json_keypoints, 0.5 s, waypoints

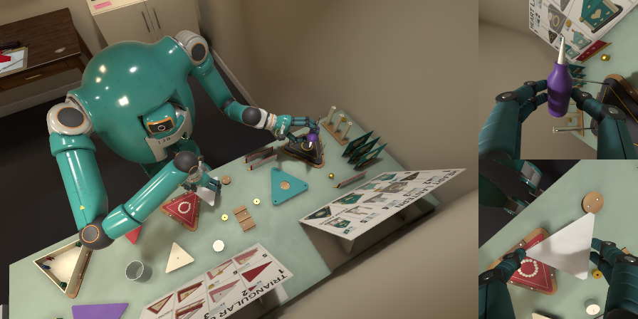R 347 -60 66, -5 10 -99, 81 59 2, 98, tips 0 -59 146, 12 55 147, -12 55 147. L 538 341 171, 84 49 -23, -10 -27 -96, 31, tips 0 26 145, 12 -22 147, -12 -22 147. Base. Camera 736 -227 886, -39 37 -85, 74 67 -5
{"right": {"points": [352.9, -71.8, 184.9, 299.3, -94.6, 64.6, 394.6, -25.7, 66.6], "thumb": [0.0, -59.4, 145.8], "index": [11.5, 55.1, 146.7], "middle": [-11.5, 55.5, 146.8]}, "left": {"points": [437.4, 281.6, 199.1, 535.5, 333.7, 147.1, 540.7, 347.6, 195.6], "thumb": [0.0, 25.8, 145.3], "index": [11.5, -21.8, 146.9], "middle": [-11.5, -22.2, 146.7]}, "base": [0.0, 0.0, 0.000]}

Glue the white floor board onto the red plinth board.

{"right": {"points": [324.2, -161.1, 181.8, 284.7, -193.1, 61.5, 364.2, -127.3, 62.1], "thumb": [0.0, -56.3, 146.2], "index": [11.5, 52.7, 147.4], "middle": [-11.5, 53.3, 147.1]}, "left": {"points": [437.2, 281.4, 199.4, 536.1, 335.6, 154.5, 539.7, 345.5, 188.9], "thumb": [0.0, 14.3, 142.4], "index": [11.5, -13.5, 144.3], "middle": [-11.5, -13.3, 144.7]}, "base": [-0.1, 0.1, 0.000]}
